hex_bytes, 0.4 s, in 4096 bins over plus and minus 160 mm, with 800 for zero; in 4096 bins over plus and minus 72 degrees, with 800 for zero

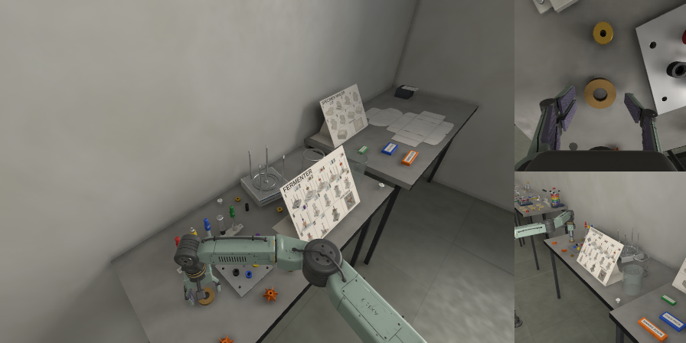R -218 827 396, 0 100 0, 95 0 32, 80. Base. Camera 862, -3 61 79, 100 4 0

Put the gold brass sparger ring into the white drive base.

802800863800800800A67800800800
